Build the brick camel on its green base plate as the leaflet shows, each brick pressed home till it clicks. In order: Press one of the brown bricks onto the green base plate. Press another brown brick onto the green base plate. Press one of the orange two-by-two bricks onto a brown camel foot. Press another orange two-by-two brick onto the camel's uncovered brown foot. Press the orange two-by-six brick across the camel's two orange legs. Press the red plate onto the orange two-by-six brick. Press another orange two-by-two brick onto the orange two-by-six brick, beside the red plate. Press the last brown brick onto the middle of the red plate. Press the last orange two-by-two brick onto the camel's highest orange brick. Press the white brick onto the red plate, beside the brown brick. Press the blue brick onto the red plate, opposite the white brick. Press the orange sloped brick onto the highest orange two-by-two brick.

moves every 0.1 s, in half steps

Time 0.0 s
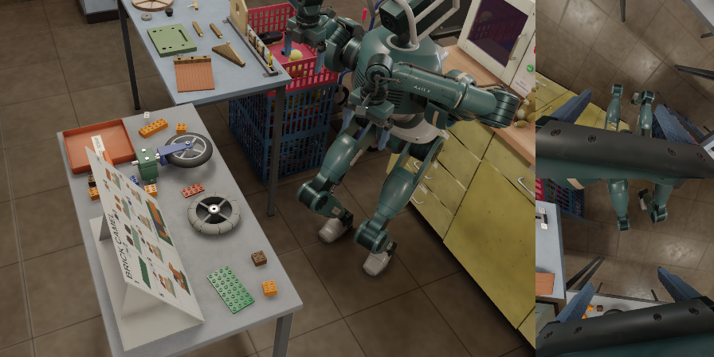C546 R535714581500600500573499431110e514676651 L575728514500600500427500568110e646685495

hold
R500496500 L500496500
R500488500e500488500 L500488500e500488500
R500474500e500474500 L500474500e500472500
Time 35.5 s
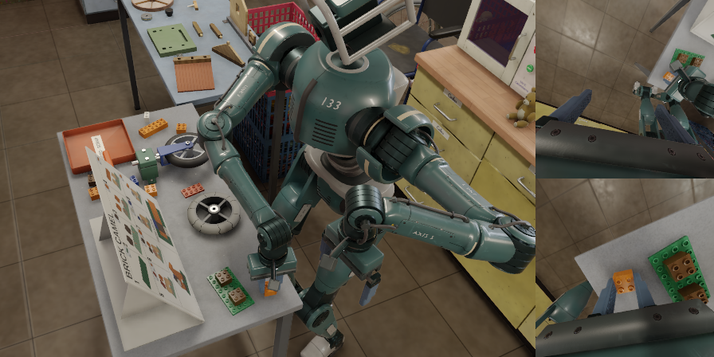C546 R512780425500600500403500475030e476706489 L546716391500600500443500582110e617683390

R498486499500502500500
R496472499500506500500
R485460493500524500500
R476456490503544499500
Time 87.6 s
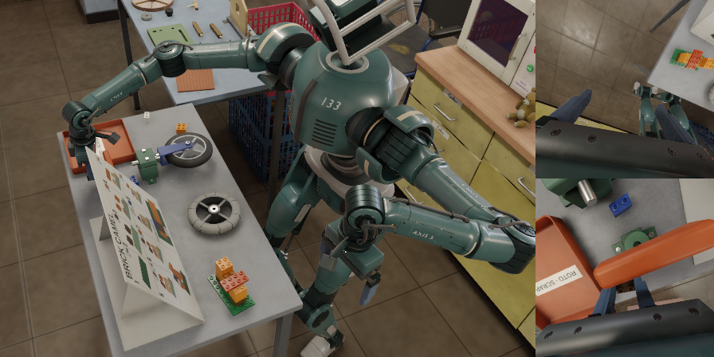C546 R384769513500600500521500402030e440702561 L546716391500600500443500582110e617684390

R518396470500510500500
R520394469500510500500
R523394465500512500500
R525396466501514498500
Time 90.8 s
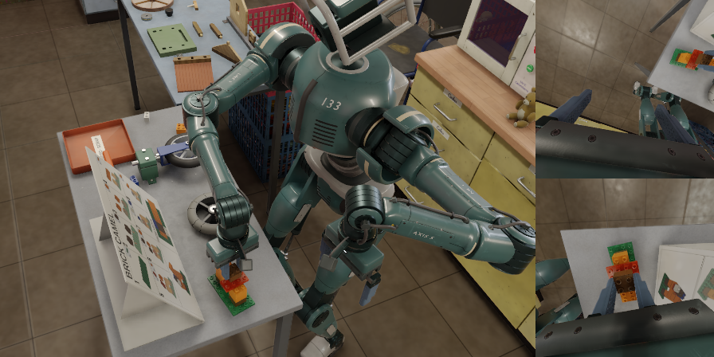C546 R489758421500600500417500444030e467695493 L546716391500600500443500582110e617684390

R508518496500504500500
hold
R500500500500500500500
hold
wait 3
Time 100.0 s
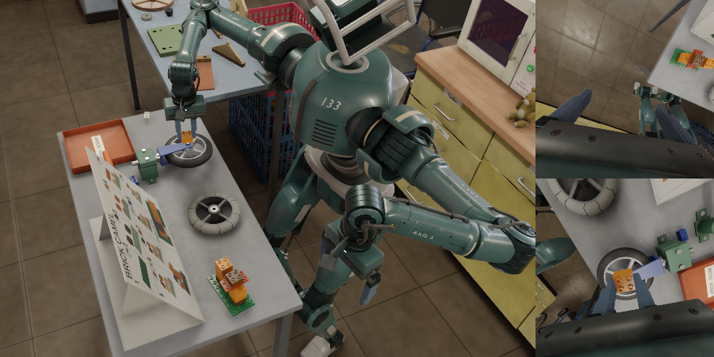C546 R452749530500600500403500476030e461689607 L546716391500600500443500582110e617684390

R534490397500496500500e422492402 Le500502500
R535494396499494497500e428490394
R532494397498492499500e440494391
R535496396498490499500e450494386
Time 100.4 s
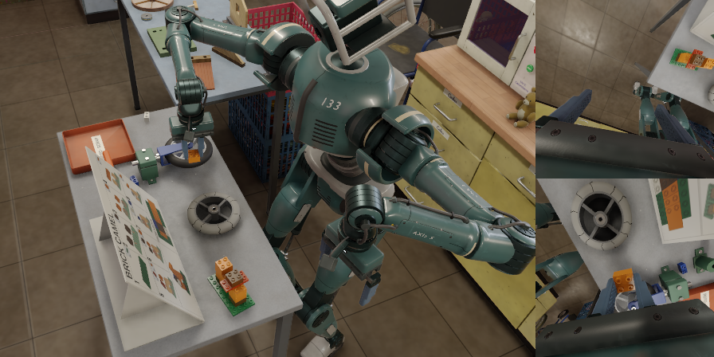C546 R459747508500600500404500471030e445688585 L546716391500600500443500582110e617684390

R537498396498490499500
R536500398498488499500
R535500396498488499500
R535504396500486500500
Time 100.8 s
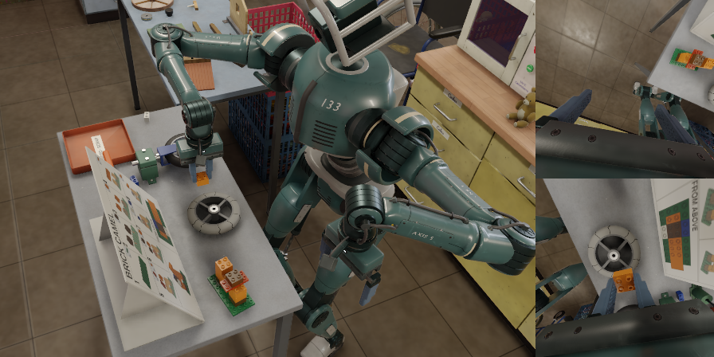C546 R466747486500600500407500463030e439688559 L546716391500600500443500582110e617684390

R535504396500486500500
R534506397498486499500
R532508397498486499500
R532510397498488499500
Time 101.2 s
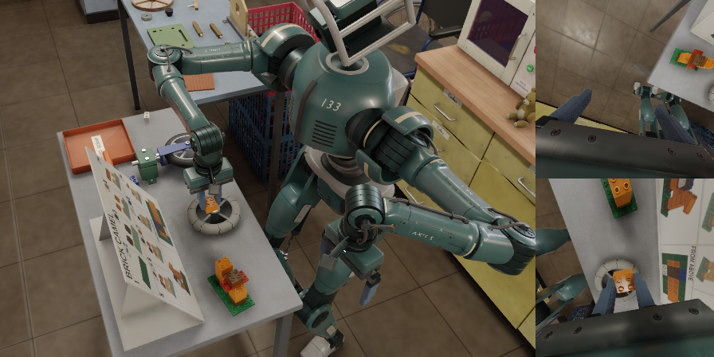C546 R473749464500600501411501454030e440689535 L546716391500600500443500582110e617684390

R531512394497488501500
R530514396499488502500
R530516398500490500500
R525518405498492499500
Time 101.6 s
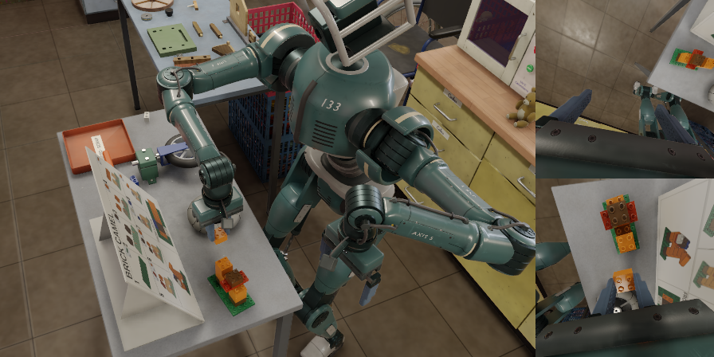C546 R480752442500600501415501447030e449692513 L546716391500600500443500582110e617684390

R522520415497492501500
R515522440
R508518467500496500500
R500512485
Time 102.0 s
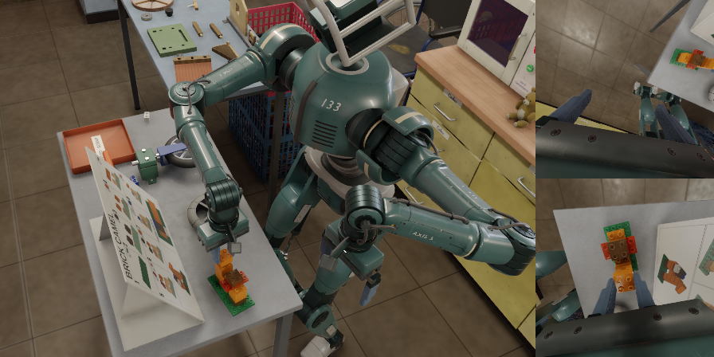C546 R483755431500600501417500444030e458694501 L546716391500600500443500582110e617684390

hold
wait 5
R502500501
R502502501
R502506501
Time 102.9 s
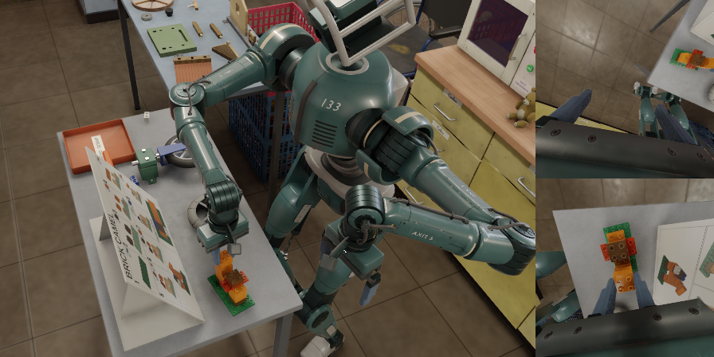C546 R483756431500600500417500444030e458695501 L546716391500600500443500582110e617684390

R500508500
R500508500
R500508500
R500510500
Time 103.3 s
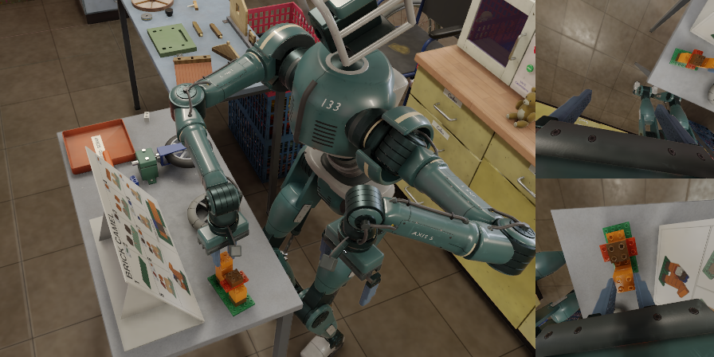C546 R483758431500600500417500444030e458696501 L546716391500600500443500582110e617684390

R500514500
R499522502
R499528504502500501500
R497524503
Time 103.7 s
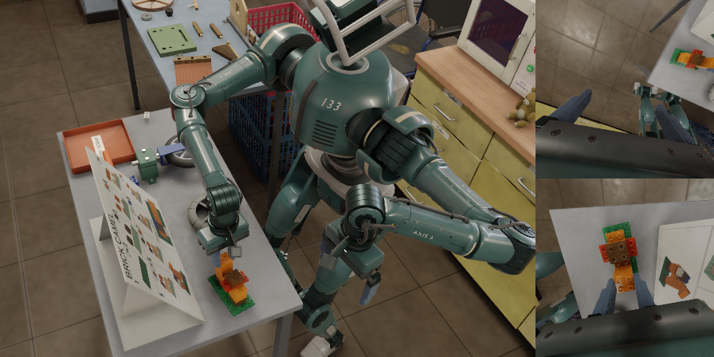C546 R483759431500600500417500444030e458696501 L546716391500600500443500582110e617684390

hold
hold
R499514502
R500504500500500500513
R500502500
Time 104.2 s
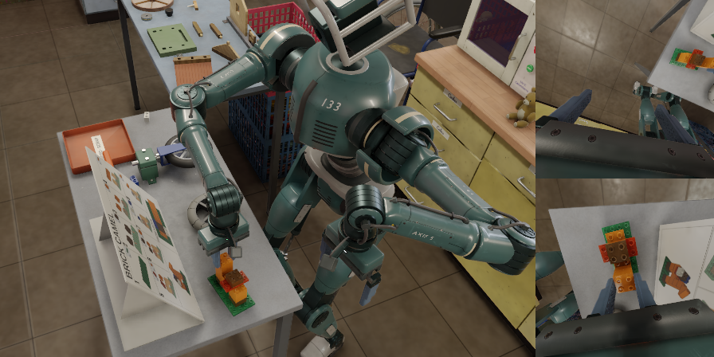C546 R483759431500600501417500444032e458696501 L546716391500600500443500582110e617684390

hold
hold
hold
hold
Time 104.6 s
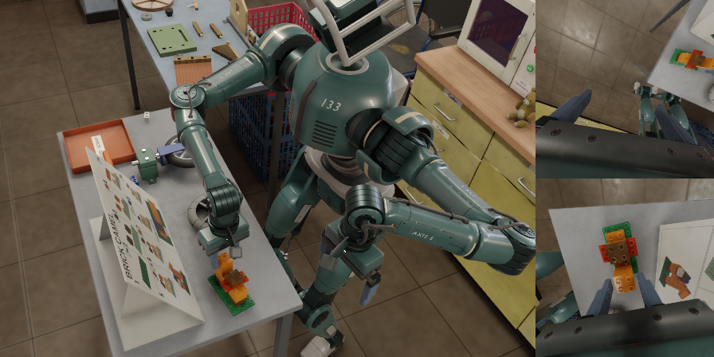C546 R483759431500600500417500444043e458696501 L546716391500600500443500582110e617684390

R497484503500502500500
R495468511500504500500
R482464536500514500500
R472472564500524500503
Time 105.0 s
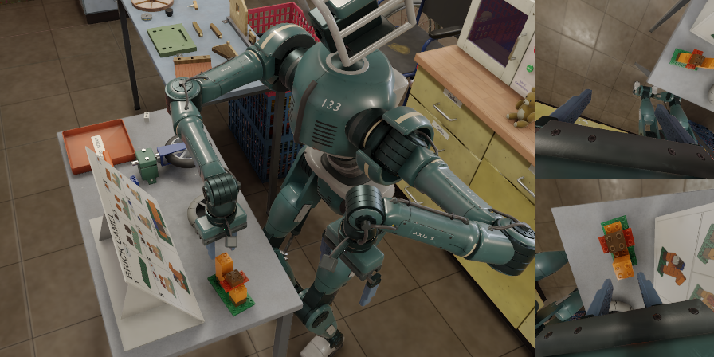C546 R481753436500600500413500450043e455693504 L546716391500600500443500582110e617684390

R461480586500532500500e444476579
R455486597500536500500e446482592 Le499494502
R453490603500536500500
R453494605501538498505
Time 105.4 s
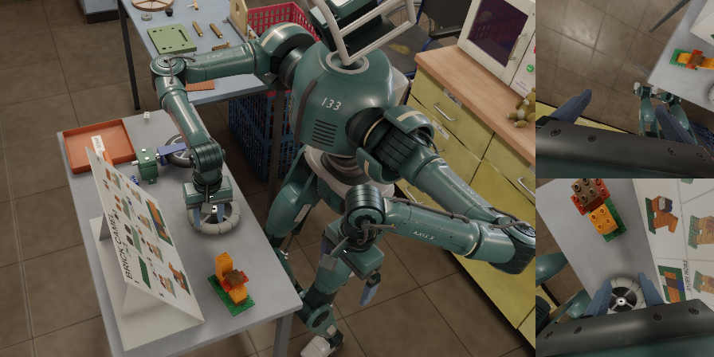C546 R473750454499600500404499471046e444690523 L546716391500600500443500582110e617684390

R453498603503538499500
R453498603503538499500
R453498603502538501500
R453500603500538500500
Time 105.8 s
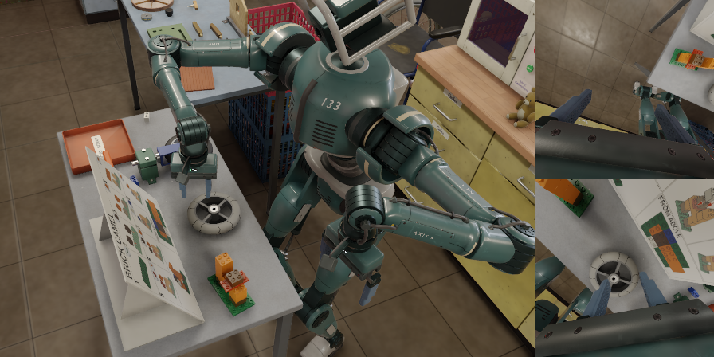C546 R462750479500600500400500502051e439689547 L546716391500600500443500582110e617684390

R451500604500538500500
R453502603502536501500e509496614
R453502605502538501500e523492614
R453502603502538501500
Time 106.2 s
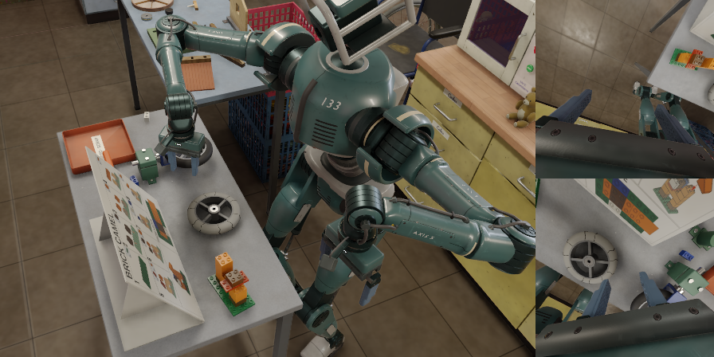C546 R452750501500600500405500530051e441689572 L546716391500600500443500582110e617684390

R453504603503536499500
R451504602500536500500
R454504601500538500500
R453506603502538501500
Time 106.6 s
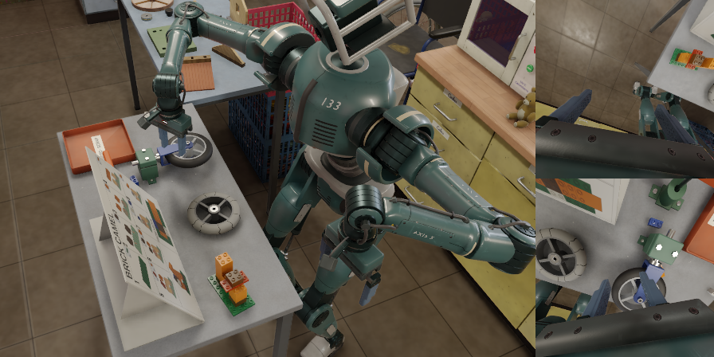C546 R442751523500600500416500555051e451689595 L546716391500600500443500582110e617684390

R453508603502536501500
R453510603502536501500
R453512603500538500500
R454516601500538500500
